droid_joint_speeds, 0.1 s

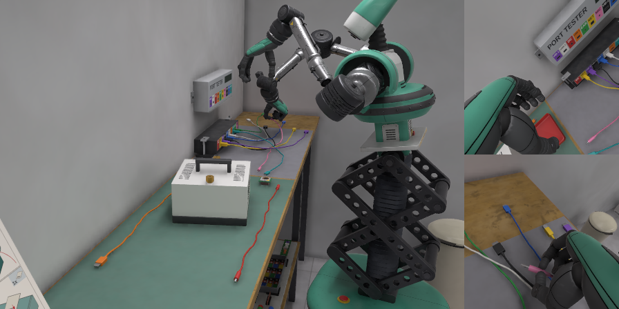R joints 118 11 -121 90 -82 101 31, 502 -110 63, 42 -20 -88, -61 -78 -12, 0, tips 18 36 107, 19 54 108, 6 44 65, -10 42 58, -22 41 53. L joints -31 84 85 132 94 -96 36, 373 332 308, 0 0 -100, -100 0 0, 61, tips 15 -9 125, 21 -85 126, 4 -85 125, -12 -86 122, -27 -87 110. Torso joints 194. Base. Camera -232 1736 538, 42 -85 -30, -89 -45 1

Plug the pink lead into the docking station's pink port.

[0.06, 0.00, -0.02, 0.13, -0.29, -0.24, -0.41, 1.00, 0.000, 0.000, 0.000, 0.000, 0.000, 0.000, 0.000, 0.000, 0.000, 0.000, 0.000, 0.000, 0.000, 0.000, 0.000, 0.01, -0.01, 0.01, 0.01, 0.00, -0.01, 0.01, 0.37, 0.000, 0.000, 0.000, 0.000, 0.000, 0.000, 0.000, 0.000, 0.000, 0.000, 0.000, 0.000, 0.000, 0.000, 0.000, 0.001, 0.000, 0.000, 0.00]
